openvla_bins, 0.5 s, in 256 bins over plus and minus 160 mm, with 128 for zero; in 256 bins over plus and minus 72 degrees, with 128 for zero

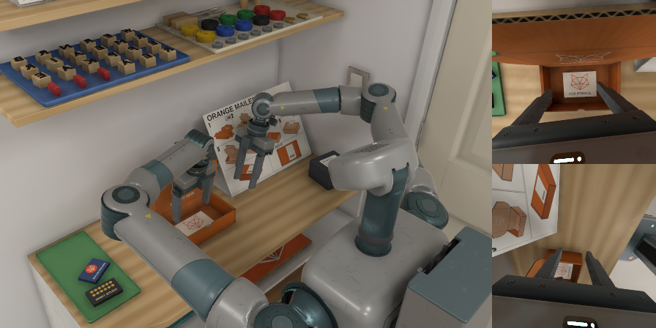R -4 53 1567, -22 89 39, 69 42 -59, 60. L -169 138 1481, -15 74 66, 65 -42 63, 113. Base. Camera 1055, 2 -82 -57

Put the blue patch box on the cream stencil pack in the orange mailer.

128 128 128 128 128 128 119 60 159 73 128 116 120 211 128 128 128
